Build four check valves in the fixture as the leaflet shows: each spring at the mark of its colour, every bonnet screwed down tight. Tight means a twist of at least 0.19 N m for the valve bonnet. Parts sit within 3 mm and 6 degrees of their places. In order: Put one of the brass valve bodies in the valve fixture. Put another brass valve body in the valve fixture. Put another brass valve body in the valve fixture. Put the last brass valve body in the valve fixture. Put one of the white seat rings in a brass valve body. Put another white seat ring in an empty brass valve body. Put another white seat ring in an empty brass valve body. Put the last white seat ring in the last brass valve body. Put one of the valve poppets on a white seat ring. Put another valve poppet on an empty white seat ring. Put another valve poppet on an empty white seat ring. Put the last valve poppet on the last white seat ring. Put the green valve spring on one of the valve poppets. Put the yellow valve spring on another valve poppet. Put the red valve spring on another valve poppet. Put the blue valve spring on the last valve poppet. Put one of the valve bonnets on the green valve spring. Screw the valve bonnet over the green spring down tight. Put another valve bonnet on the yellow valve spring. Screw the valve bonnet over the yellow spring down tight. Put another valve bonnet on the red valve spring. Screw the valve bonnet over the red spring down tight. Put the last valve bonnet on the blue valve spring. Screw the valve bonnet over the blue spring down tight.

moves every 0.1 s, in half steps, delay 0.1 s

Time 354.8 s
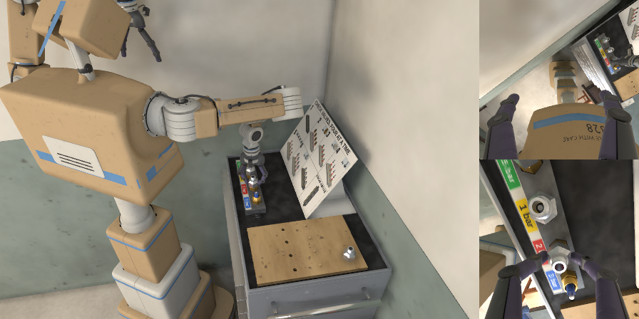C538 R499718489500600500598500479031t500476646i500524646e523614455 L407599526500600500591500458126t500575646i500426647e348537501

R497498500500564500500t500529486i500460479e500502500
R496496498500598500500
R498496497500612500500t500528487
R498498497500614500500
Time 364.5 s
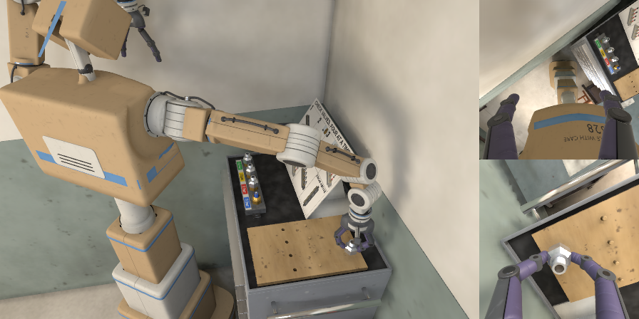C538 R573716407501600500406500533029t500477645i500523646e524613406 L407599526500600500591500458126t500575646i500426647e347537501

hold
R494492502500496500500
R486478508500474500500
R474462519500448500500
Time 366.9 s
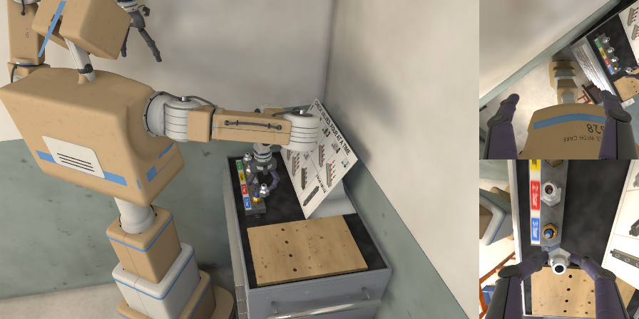C538 R506706467500600500597500525029t500477645i500523646e528615425 L407599527500600500591500458126t500575646i500426647e348537501

R479510516
R491508504
R496502498500502500500
hold
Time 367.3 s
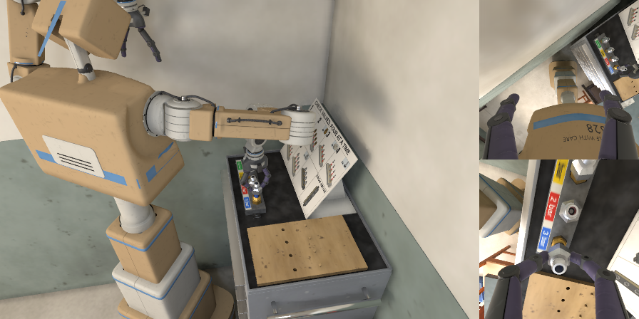C538 R501708471500600500594500535029t500477645i500523646e528617431 L407599526500600500591500458126t500575646i500426647e348537501

hold
R495514504499500498500
R495530504498500497500
R497528502
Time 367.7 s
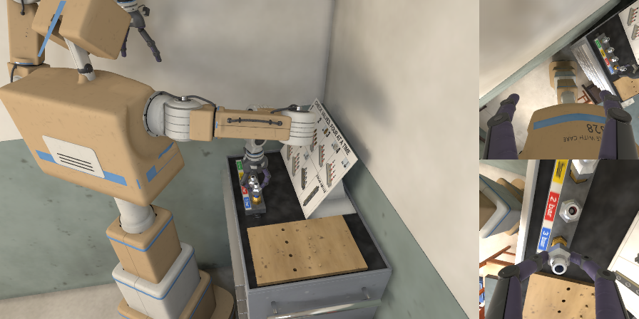C538 R501710471500600500594500535029t500477645i500523646e527618432 L407599526500600500591500458126t500575646i500426647e347537501

R497516500
R497508500
R496506498e500496507
hold
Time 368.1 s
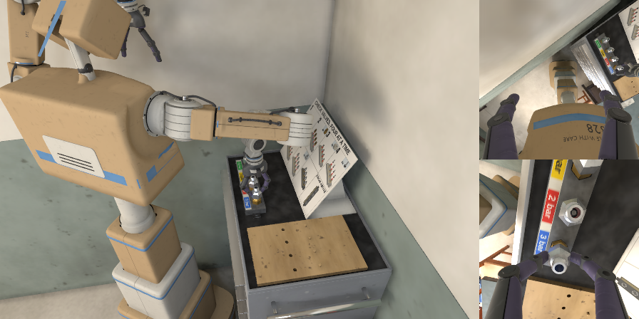C538 R501715472501600499594500535029t500477645i500523646e527621434 L407599526500600500591500458126t500575646i500426647e347537501

hold
hold
hold
R497498500500546500500
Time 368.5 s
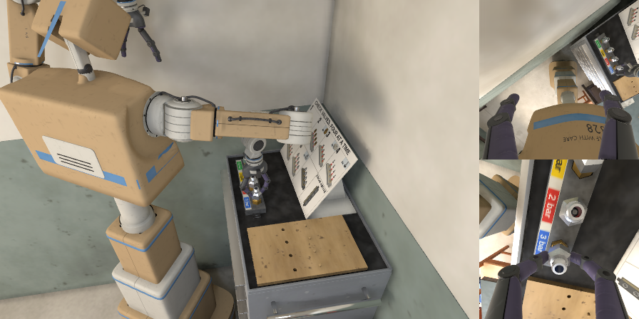C538 R501715472501600499594499535029t500477645i500523646e527620435 L407599526500600500591500458126t500575646i500426647e348537501

R500498500500594500500
R500500500500618500500
R500500500500620500500
R500498500500618500500
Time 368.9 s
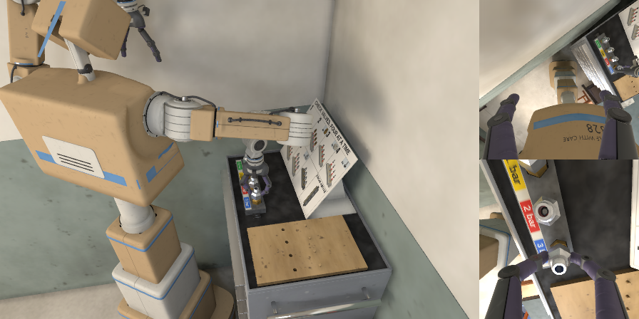C538 R501715472500600498596500473029t500477645i500523646e527621434 L407599526500600500591500458126t500575646i500426647e348537501

R499498498500616500500
R499500498500618500500e501498494
R499498498502620499500
R498498497502620499500
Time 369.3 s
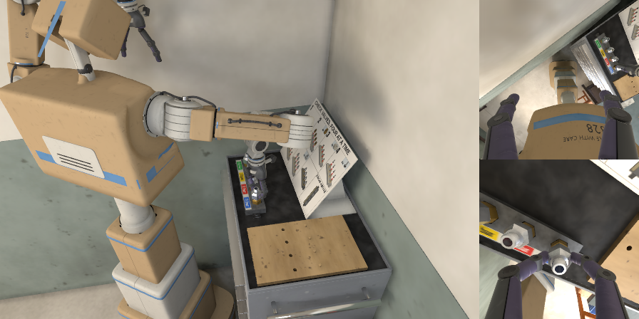C538 R502715471499600499545499411029t500477645i500523646e527621433 L407599526500600500591500458126t500575646i500426647e348537501

R498500497500618500500
R498498497500620500500
R496498498500618500500
R496500498500618500500
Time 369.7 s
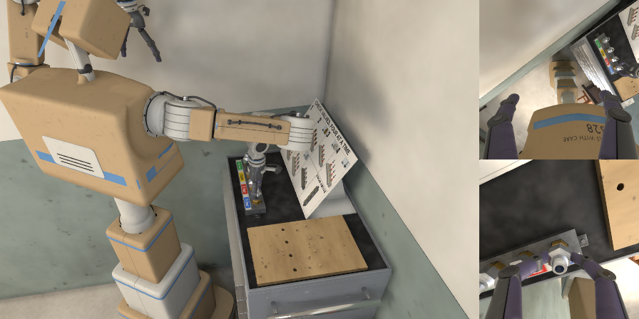C538 R502715471498600500474499403029t500477645i500523646e527622431 L407599526500600500591500458126t500575646i500426647e348537501

R494498499500616500500
R494498499502616499500e498500501
R494498499502618499500i500460479
R494498499500618500500
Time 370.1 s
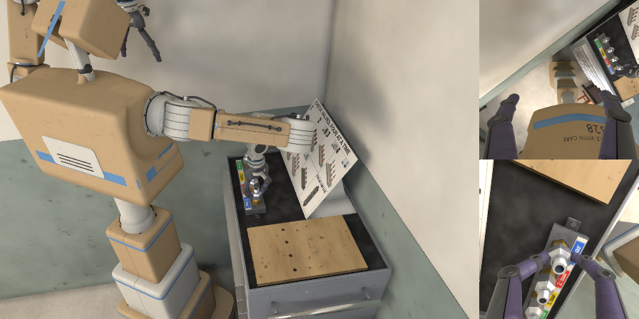C538 R501716470499600501407500464029t500477645i500523646e527622429 L407599526500600500591500458126t500575646i500426647e348537501

R493500500500618500500
R494498502500618500500
R494498502500618500500
R494500502500618500500
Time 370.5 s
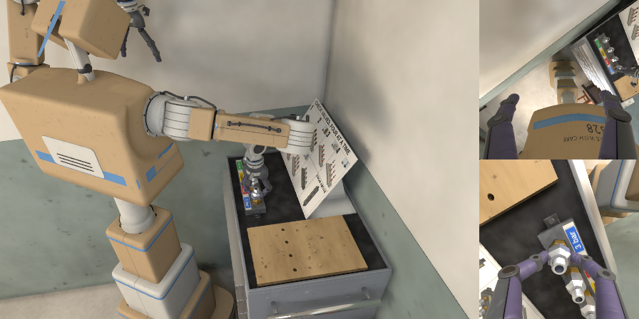C538 R501716470500600501411499546029t500477645i500523646e526623429 L407599526500600500591500458126t500575646i500426647e348537501

R494500502500616500500e498502511
R495498504500618500500
R495498504500616500500
R497498502500620500500
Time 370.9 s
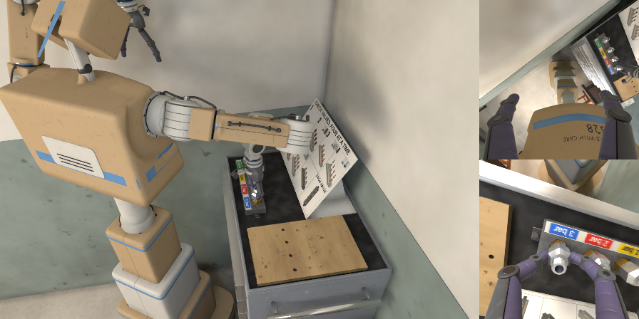C538 R500716471501600501475500597029t500477645i500523646e526624431 L407599526500600500591500458126t500575646i500426647e348537501

R497500502500616500500
R498500504500618500500
R498500504499610498500t500520492i500468486
R498498501499572498500t500507498i500488497
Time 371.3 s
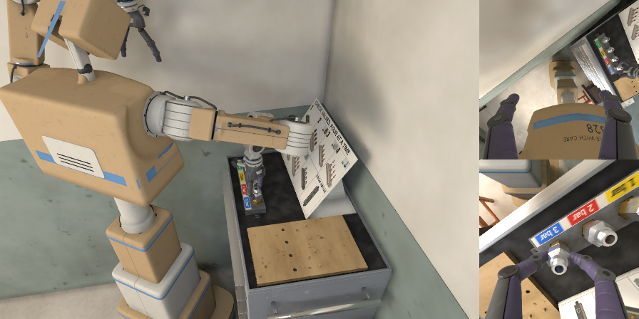C538 R500716471501600499554500584029t500477645i500523646e526625431 L407599526500600500591500458126t500575646i500426647e348537501

R497498500500528500500t500499500i500501500
Rt500497500i500503500
Rt500496500i500505500
Rt500493500i500508500
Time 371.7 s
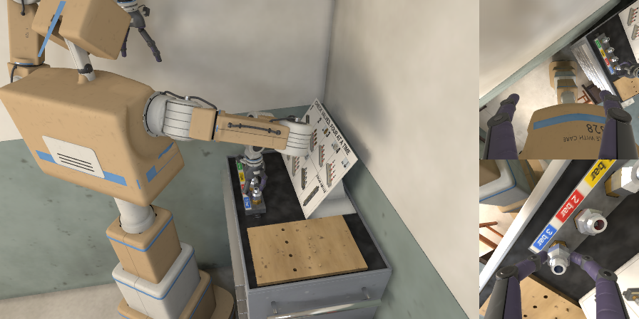C538 R501716472501600499571500570035t500474645i500525646e526626432 L407599527500600500591500458126t500575646i500426647e348537501

Rt500493500
Rt500496500
hold
Rt500500501
R498496497
hold
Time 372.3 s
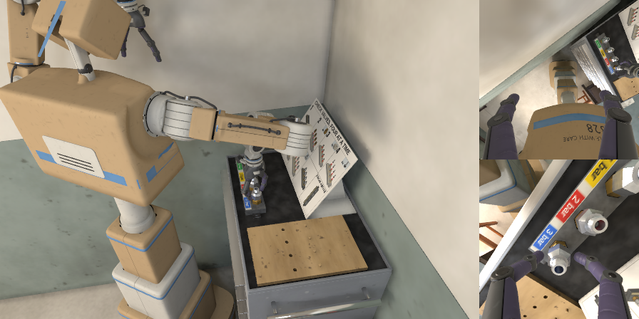C538 R500716472501600499571500570048t500467646i500532646e526626432 L407599526500600500591500458126t500575646i500426647e348537501

hold
hold
R497496500500452500500
R499496498500404500500e503492500
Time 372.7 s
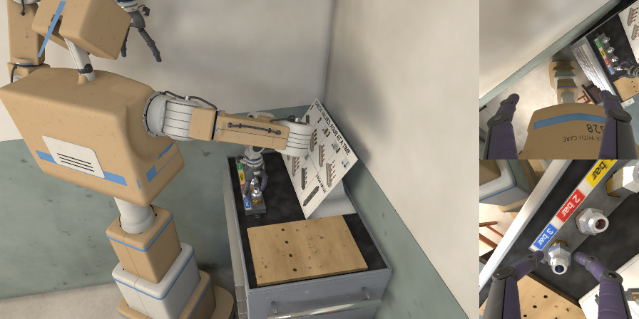C538 R501716471501600499569500572048t500467646i500532646e526626431 L407599526500600500591500458126t500575646i500426647e348537501

R498498497500378500500
R498498497501378502500
R498498497501376502500
R499498498500378500500
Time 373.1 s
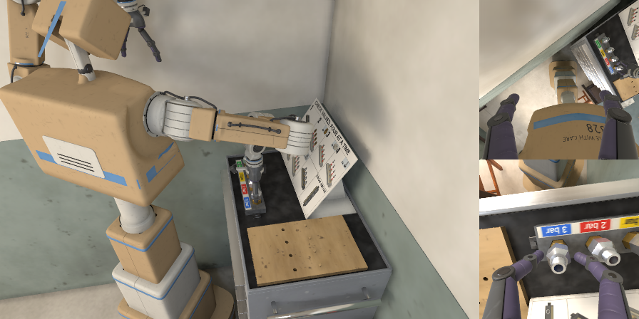C538 R501716471500600500492500600048t500467646i500532646e526625431 L407599526500600500591500458126t500575646i500426647e348537501

R498498497500376500500
R499498498500378500500e501492504
R499498498500380500500
R499498498500380500500
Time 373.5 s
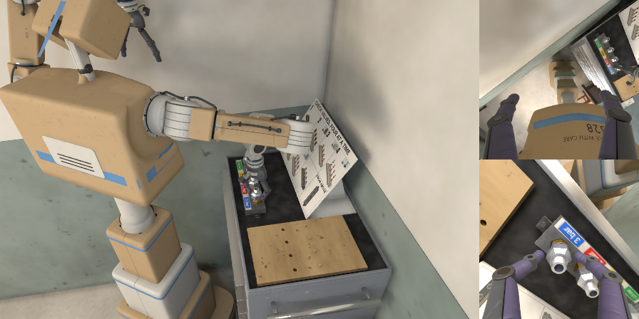C538 R501716471500600500418500557048t500467646i500532646e526624430 L407599526500600500591500458126t500575646i500426647e348537501

R498498497499378498500
R496496498499378498500
R497496500500376500500
R497496500500378500500
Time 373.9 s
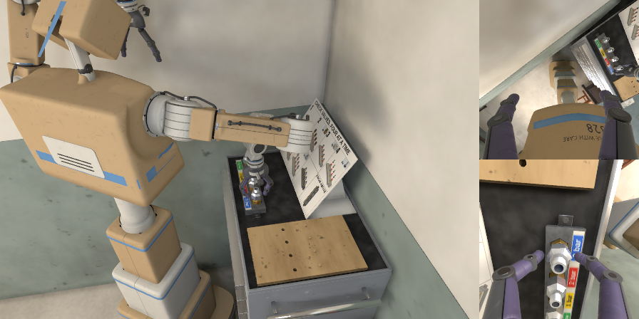C538 R501716471500600500404500474048t500467646i500532646e526623431 L407599526500600500591500458126t500575646i500426647e348537501

R497496500500380500500e502492503
R496496498500376500500
R497498500502378499500
R497498500502376499500
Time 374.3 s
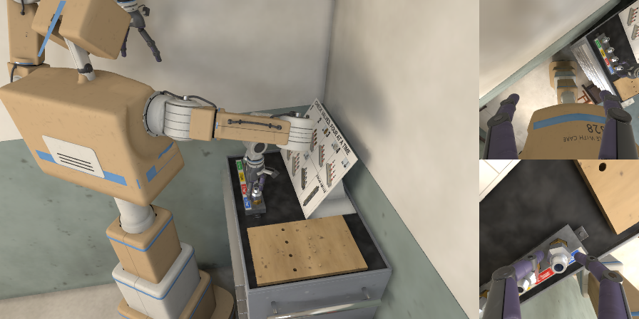C538 R501716471500600500458499409048t500467646i500532646e527622431 L407599526500600500591500458126t500575646i500426647e348537501

R496496498500378500500
R496496498500378500500e502492503
R497498500500378500500
R497498500500380500500t500507500i500495501
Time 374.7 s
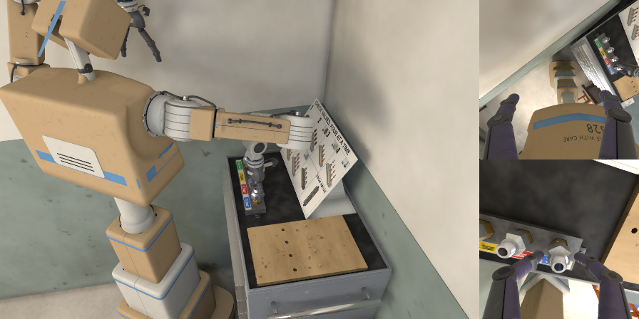C538 R501716471500600500543500410048t500467646i500532646e527622432 L407599526500600500591500458126t500575646i500426647e348537501

R497496500500380500500t500513500i500489501
R496496498500384500500i500489501
R496496498500426500500t500503500i500495500
R499498498500470500500t500505498i500493498
